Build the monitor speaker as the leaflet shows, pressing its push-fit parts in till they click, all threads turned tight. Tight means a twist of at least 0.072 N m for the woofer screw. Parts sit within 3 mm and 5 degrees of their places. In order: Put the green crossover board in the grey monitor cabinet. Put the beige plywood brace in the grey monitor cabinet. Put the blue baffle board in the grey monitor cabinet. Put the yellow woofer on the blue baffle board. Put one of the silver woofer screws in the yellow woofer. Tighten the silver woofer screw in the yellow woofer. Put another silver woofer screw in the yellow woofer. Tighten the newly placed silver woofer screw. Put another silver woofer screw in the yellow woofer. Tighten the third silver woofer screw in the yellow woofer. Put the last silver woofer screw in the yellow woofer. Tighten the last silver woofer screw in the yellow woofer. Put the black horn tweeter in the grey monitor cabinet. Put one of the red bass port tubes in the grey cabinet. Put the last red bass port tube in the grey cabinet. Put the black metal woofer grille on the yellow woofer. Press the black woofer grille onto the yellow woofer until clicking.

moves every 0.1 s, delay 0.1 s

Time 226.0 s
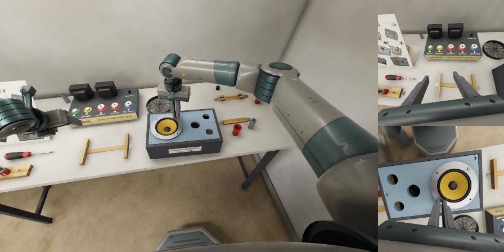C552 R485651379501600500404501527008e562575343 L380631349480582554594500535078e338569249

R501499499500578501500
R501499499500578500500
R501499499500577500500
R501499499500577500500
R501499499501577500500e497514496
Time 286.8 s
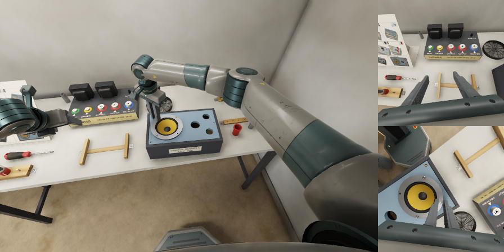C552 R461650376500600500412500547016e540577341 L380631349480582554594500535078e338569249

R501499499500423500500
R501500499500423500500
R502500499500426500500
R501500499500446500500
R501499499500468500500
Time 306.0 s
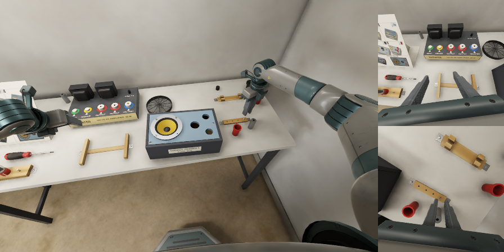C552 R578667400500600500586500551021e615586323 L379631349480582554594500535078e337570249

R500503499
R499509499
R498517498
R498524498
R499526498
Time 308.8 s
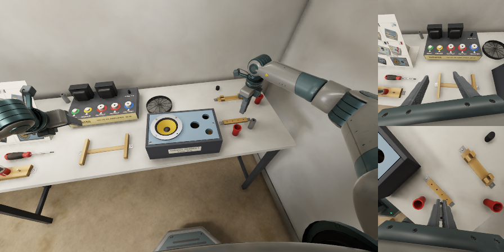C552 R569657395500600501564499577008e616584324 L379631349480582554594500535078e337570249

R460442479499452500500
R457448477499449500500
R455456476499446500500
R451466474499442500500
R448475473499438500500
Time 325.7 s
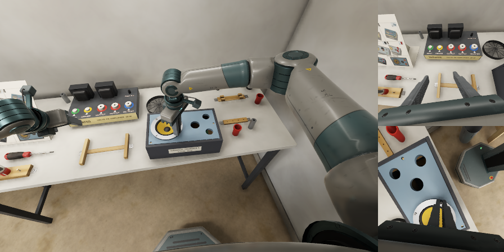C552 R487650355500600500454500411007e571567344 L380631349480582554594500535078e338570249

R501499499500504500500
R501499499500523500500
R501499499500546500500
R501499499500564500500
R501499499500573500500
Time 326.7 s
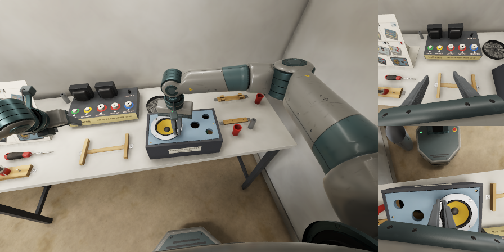C552 R488650355500600500402500520007e571572343 L380631349480582554594500535078e338569249

R500499499500577500500
R500499499500578500500
R500499499501578500500
R500499499501578500500
R500499499501577500500
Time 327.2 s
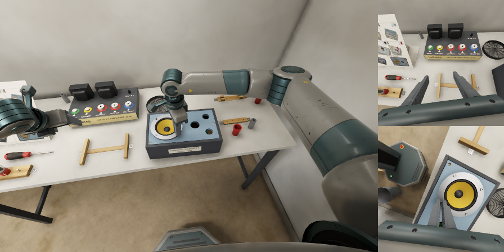C552 R488650355500600500469500595007e571577342 L379631349480582554594500535078e337569249

R500499499500577501500
R500499500500577501500
R500499500501578501500
R500499500501578501500
R500499500501578500500
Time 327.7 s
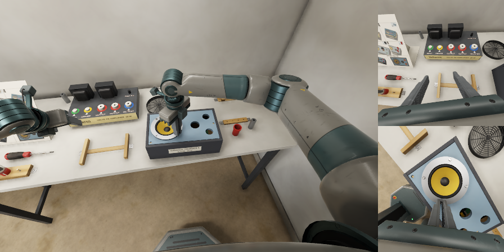C552 R488651355500600500567500575007e571583341 L380631350480582554594500535078e338570249

R500499500501577500500
R500499500501577500500
R500499500501577500500
R500499500501578501500
R500499500501578501500
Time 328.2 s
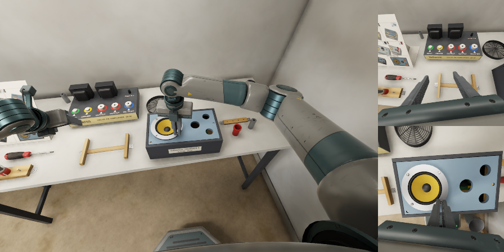C552 R488651355501600500598499480007e571590339 L380631350480582554594500535078e338570249

R500499500501578501500
R501499500500573500500
R501499500500554500500
R501498500500528500510
R501498500500490500509
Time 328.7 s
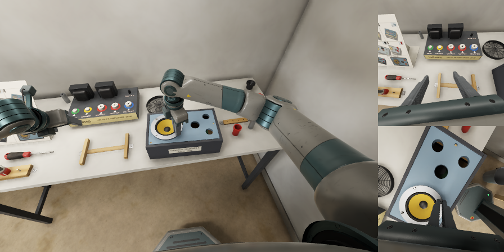C552 R487651355500600500542500409007e569598335 L380631350480582554594500535078e338570249

R501498499500458500500
R501498499500437500500
R501499499500427500500
R501499499500424501500
R502499499500423501500
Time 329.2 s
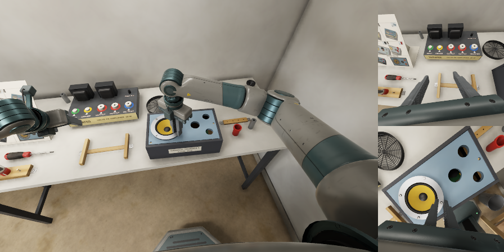C552 R487650355501600500586500449016e570594337 L380631350480582554594500535078e338570249

R502499499500423501500
R501499499500423500500
R501499499500422500500
R501499499500422500500
R501498499500422500500
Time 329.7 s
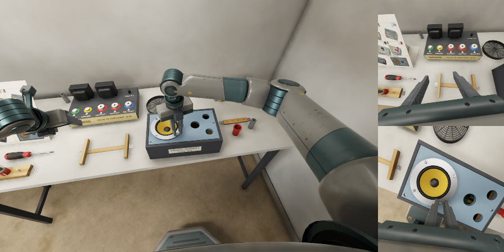C552 R487650355500600500587500549016e571586340 L380631349480582554594500535078e338570249

R501499499500423500500
R501498499500423500500
R501499499500423500500
R501499499500423500500
R501499499500423500500
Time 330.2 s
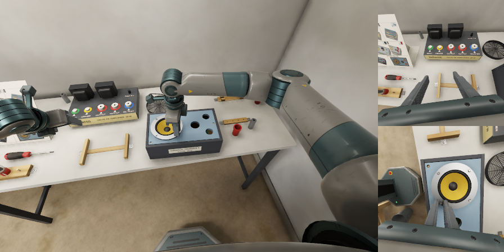C552 R487650355500600500501500600016e571579342 L380631349480582554594500535078e338570249

R501499499500423500500
R502499499499422500500
R501499499499422500500
R501499500500422500500
R501499499500423500500
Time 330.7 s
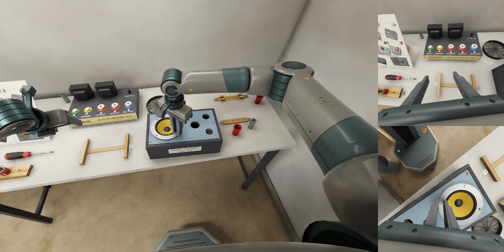C552 R487650355500600500414500551016e571574343 L380631349480582554594500535078e338570249

R501499499500423500500
R501499499500423500500
R501500499500423500500
R501500499500423500500
R501500499500426500500
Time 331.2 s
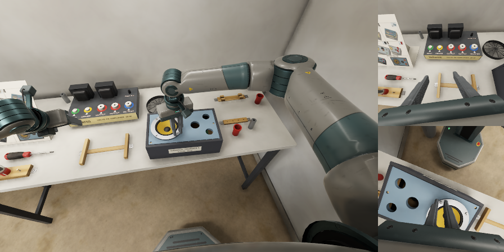C552 R487650355500600500413500451016e571569344 L380631349480582554594500535078e338570249

R501500499500445500500
hold
hold
hold
hold
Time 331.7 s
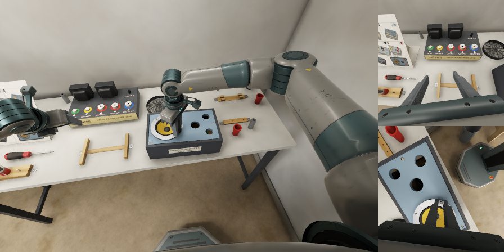C552 R487651355500600500454500411016e571567344 L380631349480582554594500535078e338570249

hold
R501499499500500500484
hold
hold
hold
R501499499500504500500
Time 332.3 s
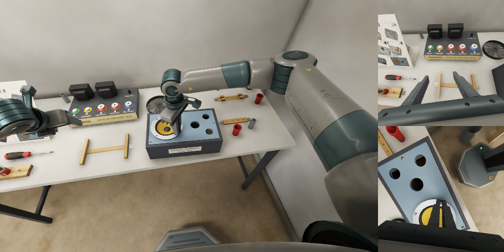C552 R487651355500600500454500411007e570567344 L380631349480582554594500535078e338570249

R501499499500523500500
R501499499500546500500
R501499499500564500500
R501499499500573500500
R501499499500576500500
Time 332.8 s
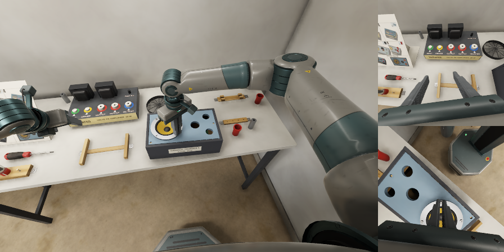C552 R487651355500600500419500442007e571568344 L380631349480582554594500535078e338570249

R501499499500577500500
R501499499501577500500
R501499499501577500500
R500499499501577500500
R500499499500577501500
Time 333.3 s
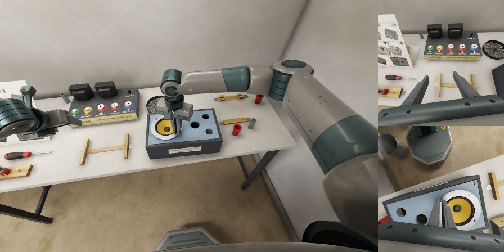C552 R488651355501600500408501540007e571573343 L380631349480582554594500535078e338569249

R500499499500578501500
R500498499500578501500
R500498499500578501500
R500498499501577501500e500511497
R500498499501577501500
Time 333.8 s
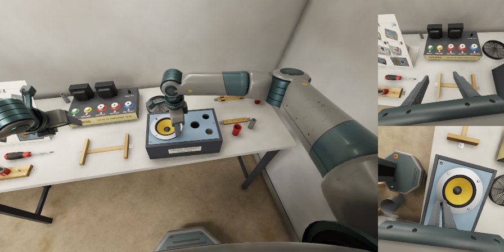C552 R488651355500600500489501599007e571578342 L380631349480582554594500535078e338569249

R500498500501577500500
R500498500501578500500
R500498500500578500500
R500498500501578501500
R500498500501577501500
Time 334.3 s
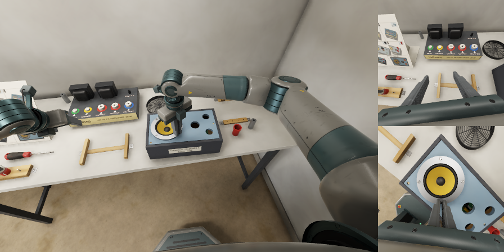C552 R488651355501600499581500559007e571583341 L380631349480582554594500535078e338570249

R500498500501577500500
R500498500501577500500
R500498500501578500500
R500498500501578500500
R500498500501578500500
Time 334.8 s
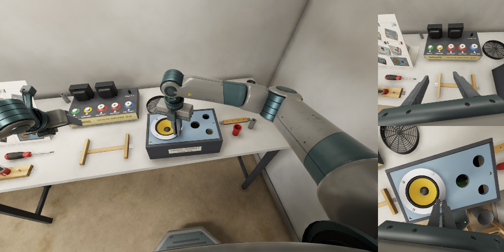C552 R488651355500600500591500460007e571591338 L380631349480582554594500535078e338570249

R501498500500573500500
R501498500500554501500
R501498500500528501510
R501497500500490500509
R501497500501458500500
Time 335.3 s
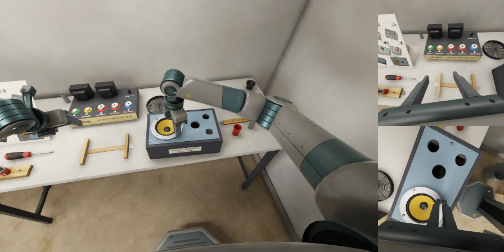C552 R487651355500600500539500408017e569598335 L380631350480582554594500535078e338570249

R501498499500436500500
R501499499500427500500
R502498499500424500500
R502499499500423500500
R501499499500423501500
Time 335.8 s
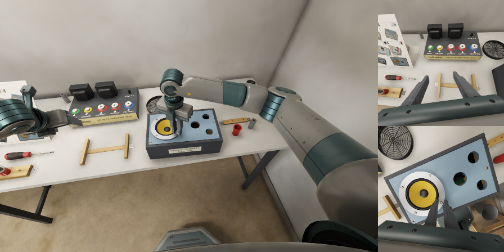C552 R487650355500600500595500468016e570591338 L380631349480582554594500535078e338570249

R501499499500423501500
R501499499500423501500
R501499499500423500500
R501499499500423500500
R501499499500422500500
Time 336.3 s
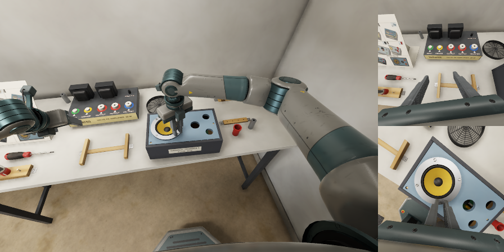C552 R487650355500600500575500566016e572584340 L380631349480582554594500535078e338570249

R501499499500422500500
R501498499500422500500
R501499499500423500500
R501499499500423500500
R501499499500423500500
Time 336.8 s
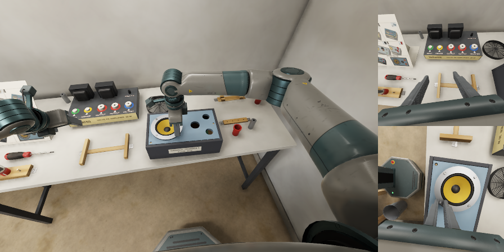C552 R487650355500600500480500598016e571578342 L380631349480582554594500535078e338570249

R501499499500423500500
R501498499500423500500
R502499499500423500500
R501499499500422500500
R502499499500422500500
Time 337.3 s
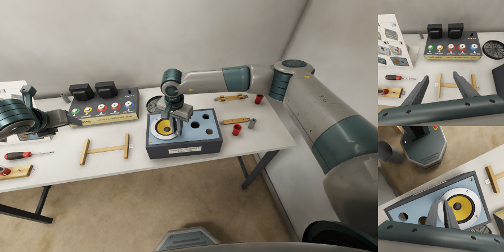C552 R487650355500600500405500533016e571572343 L380631349480582554594500535078e338570249

R501500499500422500500
R501500499500423500500
R501500499500423500500
R501500499500427500500
R501500499500446500500
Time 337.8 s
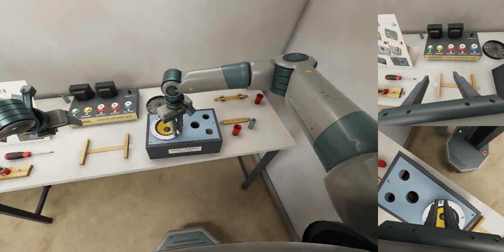C552 R487650355500600500425500434016e571568344 L380631349480582554594500535078e338570249

R501500499500468500500
hold
R501499499
hold
hold
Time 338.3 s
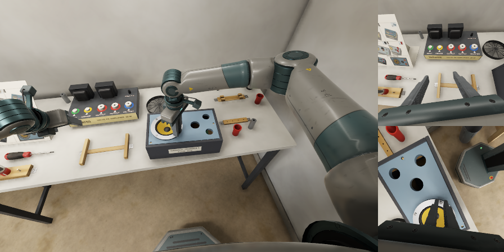C552 R487651355500600500454500411016e571567344 L380631349480582554594500535078e338570249

R501499499500500500484
hold
hold
hold
R501499499500504500500
R501499499500524500500
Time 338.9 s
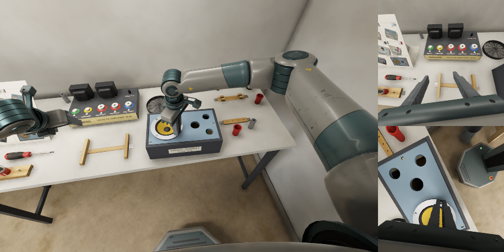C552 R487651355500600500454500411007e571567344 L380631349480582554594500535078e338570249

R501499499500546500500
R501499499500564500500
R501499499500573500500
R501499499500576500500
R501499499500577500500
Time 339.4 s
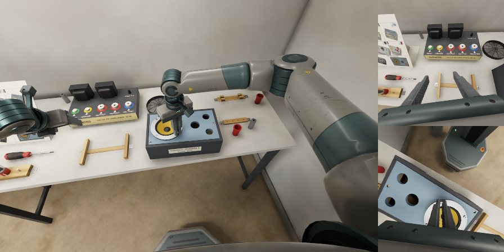C552 R487651355500600500409500459007e571569344 L380631349480582554594500535078e338570249

R501499499500577500500
R500499499500577500500
R500499499501577500500
R500499499501578500500
R500499499501578501500
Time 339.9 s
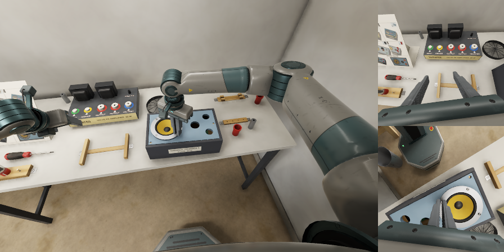C552 R488651355501600500419501558007e571573343 L380631349480582554594500535078e338570249

R500499499500578501500
R500499499500577501500
R500499499500577501500
R500499499501577501500
R500499500501577500500
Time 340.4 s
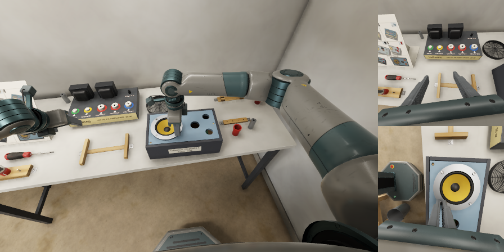C552 R488651355500600500510500599007e571579342 L379631349480582554594500535078e338570249

R500499500501578500500
R500499500501578500500
R500499500501578501500
R500499500501577501500
R500499500501577501500e497515495
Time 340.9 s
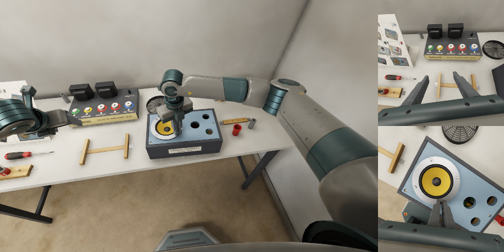C552 R488651355500600500591500541007e571585340 L380631350480582554594500535078e338570249

R500499500500577500500
R500499500500578500500
R500499500500578500500
R500499500501578500500
R501499500501573500500
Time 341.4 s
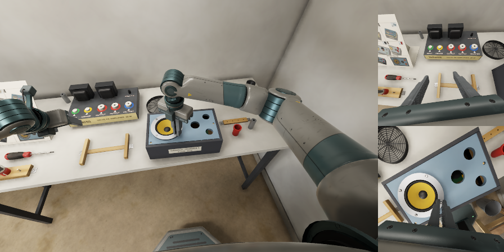C552 R487651355500600499581500441007e570592338 L380631350480582554594500535078e338570249

R501498500501554500500
R501498500500528500510
R501497500500490500509
R501497500500458500500
R501498499500436500500
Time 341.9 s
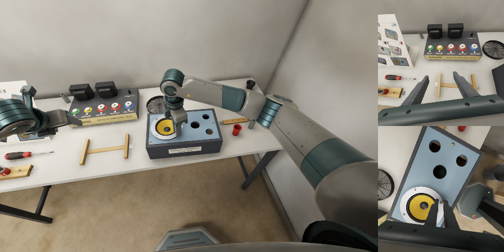C552 R487651355500600500546500411016e569597336 L380631350480582554594500535078e338570249

R501498499500427500500
R501498499500424500500
R501499499500423501500
R501499499500423501500
R501499499500423501500
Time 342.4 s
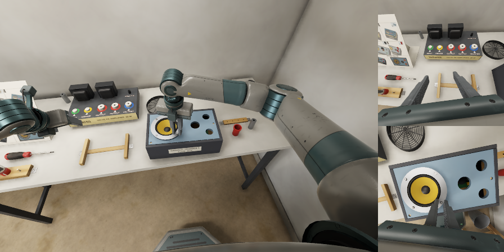C552 R487650355500600500599500488016e571589339 L380631349480582554594500535078e338570249

R501499499500423500500
R501499499500423500500
R502499499500423500500
R501498499500423500500
R502499499500422500500
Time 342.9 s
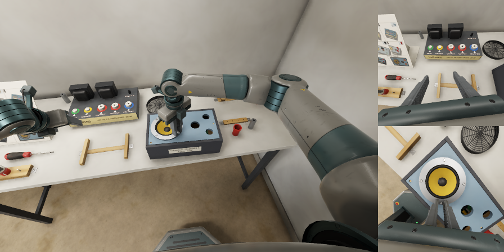C552 R487650355500600500560500580016e571582341 L380631349480582554594500535078e338570249

R501499499500422500500
R501499499500422500500
R501499499500423500500
R501499499500423500500
R501499499499423500500
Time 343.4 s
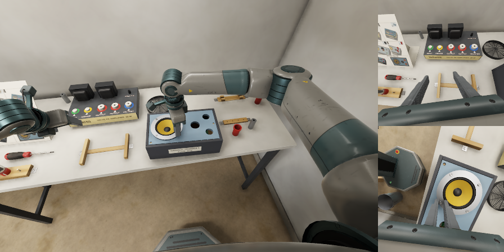C552 R487650355500600500461500592016e571576343 L380631349480582554594500535078e338570249

R501498499500423500500
R501499499500423500500
R501499499500422500500
R502499499500422500500
R501500499500422500500
